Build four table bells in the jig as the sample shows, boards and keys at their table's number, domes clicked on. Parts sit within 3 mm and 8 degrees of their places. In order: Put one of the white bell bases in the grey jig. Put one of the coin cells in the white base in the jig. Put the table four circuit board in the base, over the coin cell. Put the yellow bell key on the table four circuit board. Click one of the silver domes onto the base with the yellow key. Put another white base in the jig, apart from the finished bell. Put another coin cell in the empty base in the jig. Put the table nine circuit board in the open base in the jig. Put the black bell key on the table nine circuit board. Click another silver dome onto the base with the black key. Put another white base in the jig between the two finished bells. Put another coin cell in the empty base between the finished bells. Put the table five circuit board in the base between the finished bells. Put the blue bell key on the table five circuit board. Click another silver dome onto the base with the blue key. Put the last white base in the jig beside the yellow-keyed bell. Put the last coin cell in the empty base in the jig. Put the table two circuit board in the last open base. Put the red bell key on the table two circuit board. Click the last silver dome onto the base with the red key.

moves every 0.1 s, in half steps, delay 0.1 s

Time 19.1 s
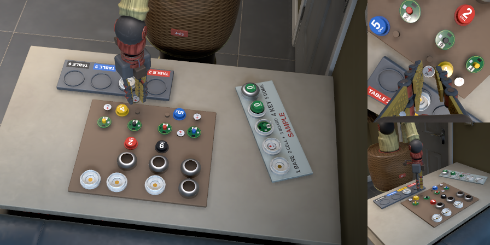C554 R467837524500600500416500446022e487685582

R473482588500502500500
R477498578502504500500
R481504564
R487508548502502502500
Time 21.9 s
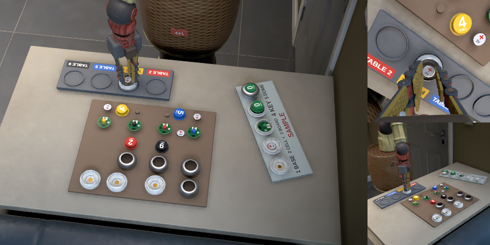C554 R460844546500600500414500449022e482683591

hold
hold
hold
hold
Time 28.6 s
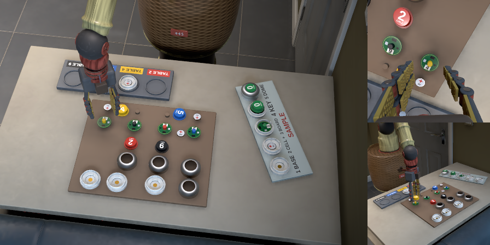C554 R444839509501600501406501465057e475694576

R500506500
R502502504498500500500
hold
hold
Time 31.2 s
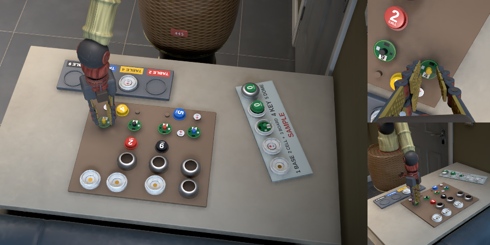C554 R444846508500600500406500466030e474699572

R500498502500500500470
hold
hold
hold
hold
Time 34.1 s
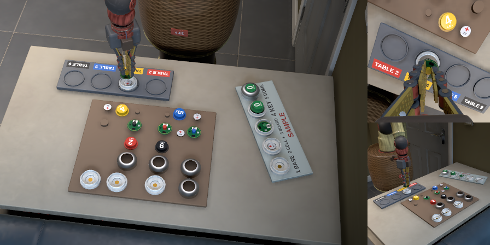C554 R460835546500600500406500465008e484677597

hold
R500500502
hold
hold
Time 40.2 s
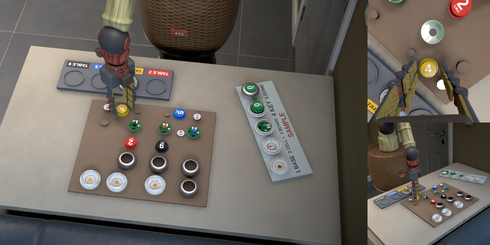C554 R457846520500600500427500432045e480692578

R500506502
R500502502
hold
hold
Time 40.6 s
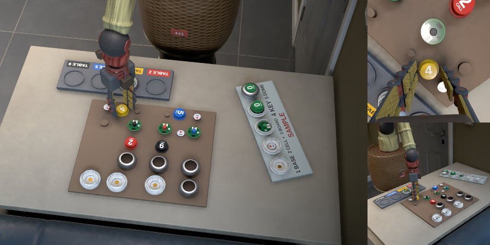C554 R457848520500600500427500432045e480694577

hold
R500496500500500500480
hold
R500498502
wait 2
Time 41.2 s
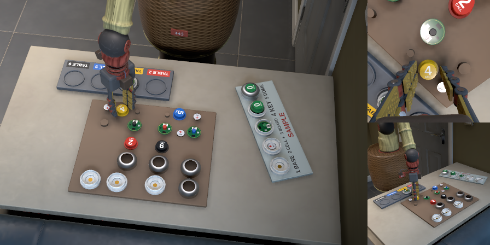C554 R457848520500600500427500432041e480694577

hold
hold
hold
R500496502500500500493
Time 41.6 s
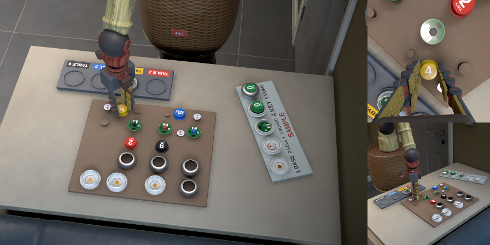C554 R457849520500600500427500432031e480694577

hold
R500490502
R502480502
R502462502500504500500
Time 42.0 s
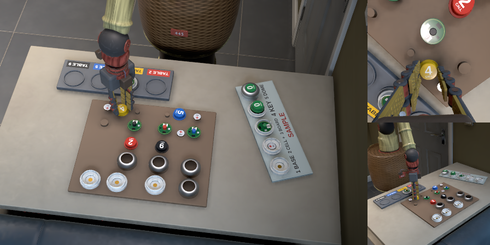C554 R457848520500600500427500432031e480694577

R502442506500512500500
R504432526500524500500
R507432556500542500500
R511448580500556500500
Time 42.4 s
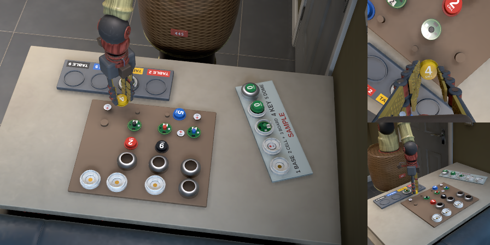C554 R457836523500600499419499442031e482686583

R511472588502566500500
R511494580502570500500
R509504566502570498500
R507510550502560498500
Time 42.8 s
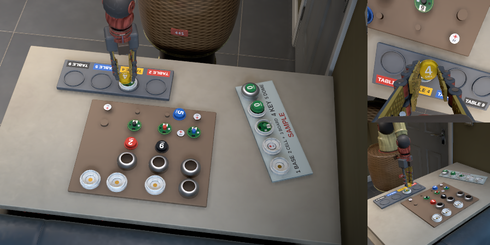C554 R459832540500600499401499486031e485678595

R504514534502548500500
R504514520502532500500
R502510508500514500500
hold
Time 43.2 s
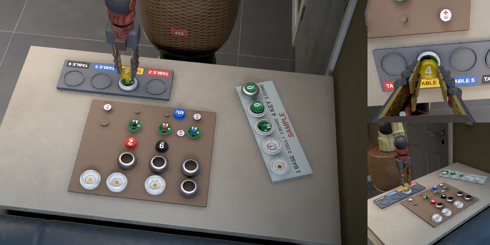C554 R460835546500600500401500517031e484677597

R500500502
hold
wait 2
R500502502
R500508502
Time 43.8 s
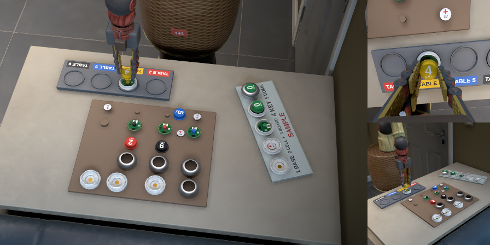C554 R460835546500600500401500517031e484678597

R500514502
R500516502
R500516502
R502514502
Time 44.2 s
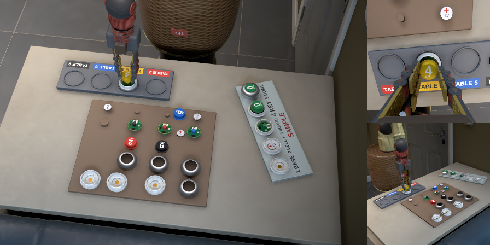C554 R460839546500600500401500517031e483680595

R502510502
R500508502
R500504502
R500502502
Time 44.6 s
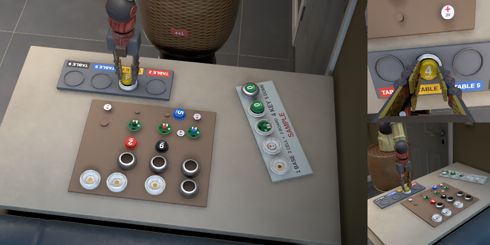C554 R460842546500600500401500517031e482681593

R500500502
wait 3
R502498502500500500538
hold
hold
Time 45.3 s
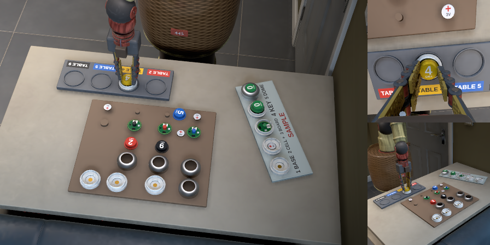C554 R460843546500600500401500517031e482682592

R500496502
hold
hold
hold
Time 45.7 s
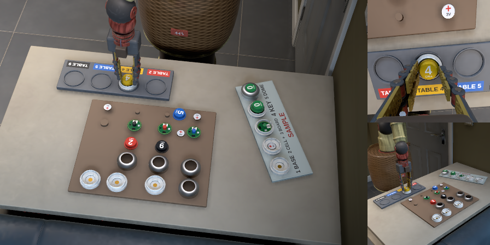C554 R460842546500600500401500517042e482682592

hold
hold
hold
hold
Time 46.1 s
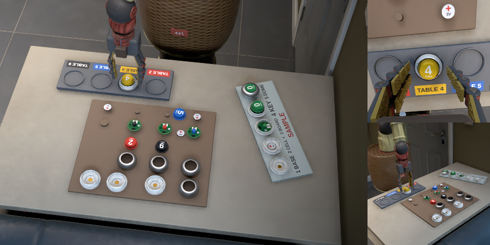C554 R460842546500600500401500517069e482682592

hold
R500490500
R500476500
R502466482
R503466452
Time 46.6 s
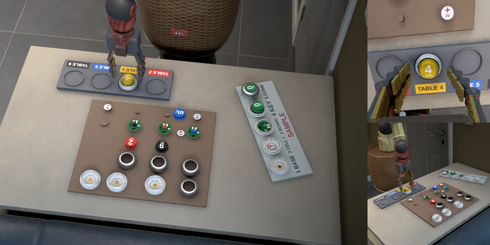C554 R460840546500600500401500517069e483681593

R503474416
R503486386
R505494370500498500500
R505496366
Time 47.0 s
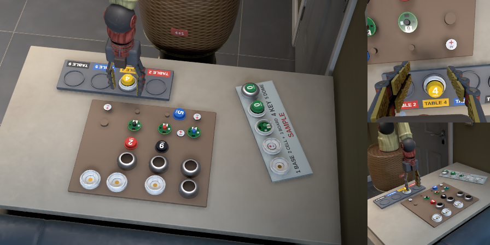C554 R461836527500600501401500517069e484683588

R505496366
R507496368
R505496376
R505498386496498500500
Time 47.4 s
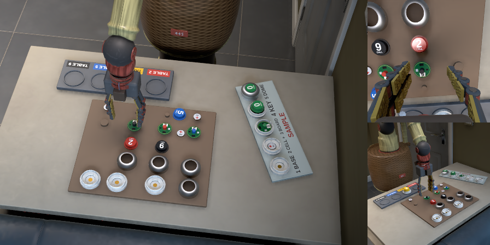C554 R462836498500600501401500516069e485693573

R503502402
R503504420
R501508440
R500514462
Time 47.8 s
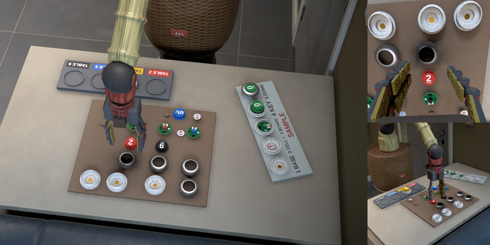C554 R463837478500600501401500515069e485704562

R500516482
R500512496
R500504500
hold
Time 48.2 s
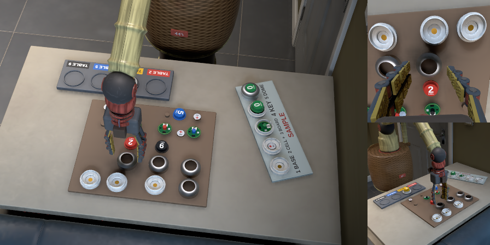C554 R463840474500600500401500515069e485710558

R498500502500498500500
hold
R500498502500500500500
hold
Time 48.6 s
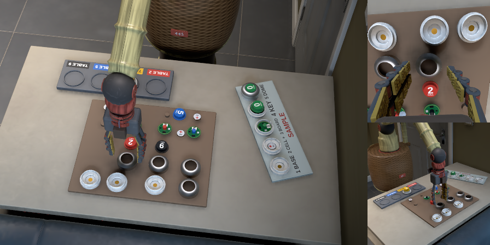C554 R463841474500600500401500514069e485710558

R500496504
hold
hold
R498496504
hold
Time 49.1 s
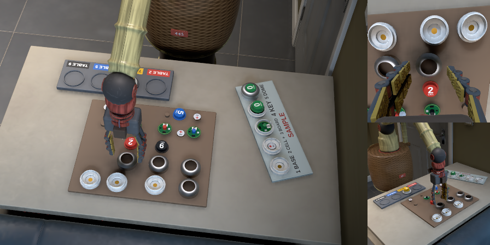C554 R463841474500600500401500515069e485710558

hold
hold
R500504502
R498512502
R498520502
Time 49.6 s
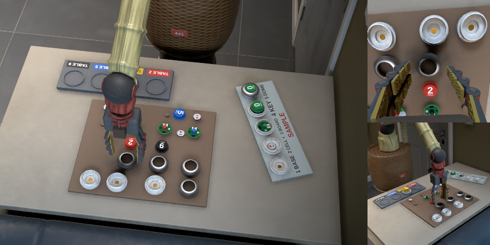C554 R463841474500600500401500515069e485710558

R498524502
R500524502
R500520502
R500512502
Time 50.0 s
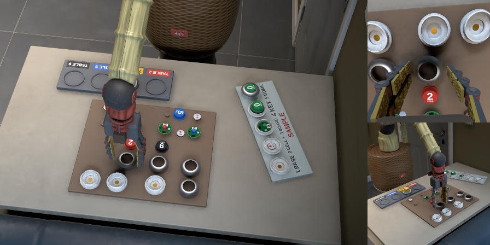C554 R463847474500600500401500515069e485714556

R500508502
hold
hold
R500496502
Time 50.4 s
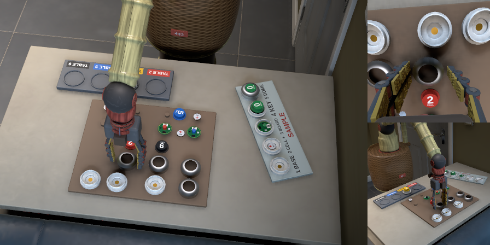C554 R463849474500600500401500515069e484715555

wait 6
R500496502500500500475
hold
hold
hold
hold
hold
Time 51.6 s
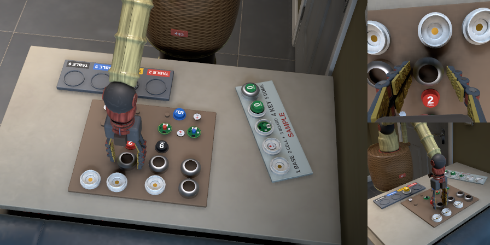C554 R463849474500600500401500515066e485715555

hold
hold
hold
hold
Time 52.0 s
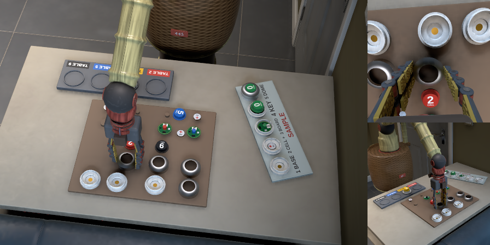C554 R463849474500600500401500515056e485715555

hold
hold
R500490502
R500478502
